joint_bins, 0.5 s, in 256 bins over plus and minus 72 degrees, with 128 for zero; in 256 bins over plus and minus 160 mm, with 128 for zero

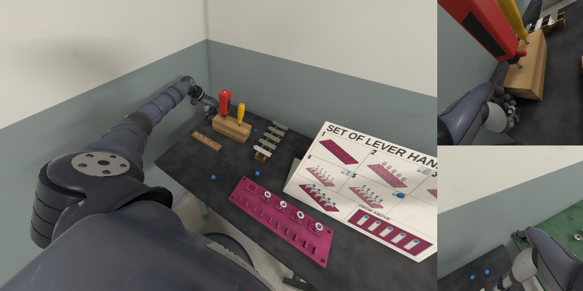R joints 52 62 -12 56 71 -71 36, 617 -613 1127, 38 57 -73, 70 -69 -17, 96, tips 15 -12 123, 21 106 124, 4 106 125, -13 107 122, -28 104 102. L joints 46 49 -34 57 88 -69 -58, 610 435 908, 0 0 -100, -70 72 0, 19, tips 15 -29 125, 23 -62 125, 6 -63 126, -10 -40 66, -21 -39 59. Torso joints 754. Base. Head 35 52. Camera 112 43 1458, 50 35 -79, 57 -82 0

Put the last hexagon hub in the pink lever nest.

128 128 128 128 128 128 128 255 128 128 128 128 128 128 128 128 128 128 128 128 128 128 128 128 128 128 128 128 128 128 2 129 118 125 127 132 127 128 131 127 128 128 126 128 128 125 128 128 128 128 128 128
